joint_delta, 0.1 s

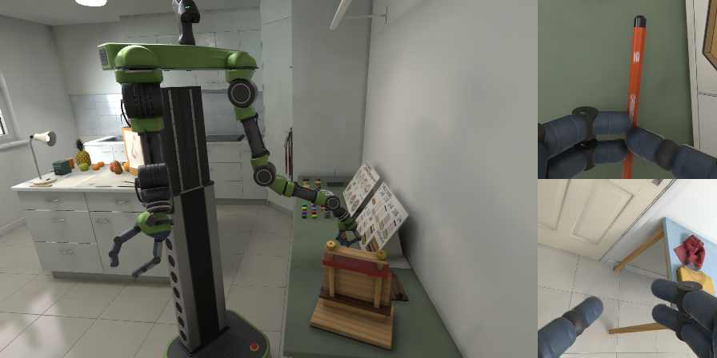R joints 24 -8 137 -1 -97 87, 404 -467 1200, 13 -77 -62, -60 -56 57, 38, tips 0 -28 145, 12 27 146, -12 27 147. L joints 39 7 64 21 -28 148, 467 510 839, 7 7 -100, 92 38 9, 0, tips 0 8 128, 12 -7 130, -12 -6 130. Torso joints 829. Base. Camera 1092 -660 1618, -67 67 -32, 72 70 -3

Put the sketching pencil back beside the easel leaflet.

R500500500500500500499t500500500i500500500m500500500 L504499497494515530500t500491498i500518482m500517482 B500500500
